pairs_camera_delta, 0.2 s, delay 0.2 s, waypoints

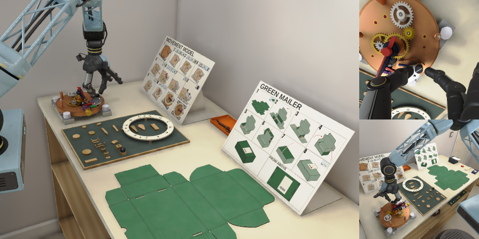R -367 -126 1714, -5 88 47, 53 -38 76, 24, tips 0 -24 176, 30 123 158, 0 23 178, -30 125 157. Base. Camera 804, 5 -88 -47

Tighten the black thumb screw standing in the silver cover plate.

position x=-1 y=+1 z=+2 rotation rx=+1.6 ry=-27.5 rz=-15.0 grip=-24 thumb thumb_x=+0 thumb_y=+6 thumb_z=+0 index index_x=+0 index_y=+2 index_z=-2 middle middle_x=+0 middle_y=-8 middle_z=+0 ring ring_x=+0 ring_y=+0 ring_z=+0 | base forward=+0 left=+0 turn_left=+0.0
